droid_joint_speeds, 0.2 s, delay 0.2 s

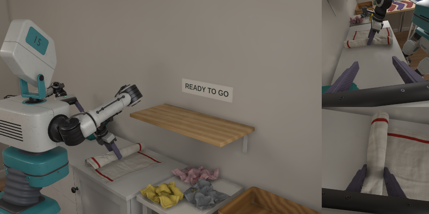R joints 111 18 -126 117 -113 67 120, 469 -106 64, 45 -13 -88, -26 -97 1, 48. L joints 74 52 -63 71 -49 93 -80, 496 205 219, -18 -80 -57, -97 22 -1, 100. Torso joints 301. Base. Camera -827 -1206 839, 81 51 -29, 53 -85 -1

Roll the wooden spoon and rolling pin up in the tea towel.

[-0.11, -0.33, 0.16, -0.37, 0.17, 0.09, -0.05, 0.65, 0.00, 0.00, 0.00, 0.00, 0.00, 0.00, 0.00, 0.22, -0.001, 0.000, 0.000, 0.00]
